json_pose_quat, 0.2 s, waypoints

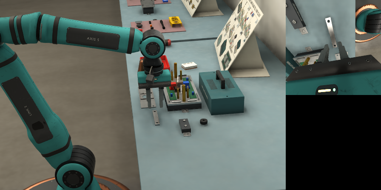R 345 -129 45, 0 0 -100, -94 35 0, 30. Base. Camera -269 -1447 782, 36 83 -43, 91 -42 -5
{"arm": {"position": [0.345, -0.129, 0.045], "rotation": [0.001, 0.568, -0.823, 0.000], "gripper": 0.030}, "base": [0.000, 0.000, 0.000]}

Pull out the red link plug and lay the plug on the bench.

{"arm": {"position": [0.372, -0.107, 0.079], "gripper": 0.034}, "base": [0.000, -0.001, 0.000]}
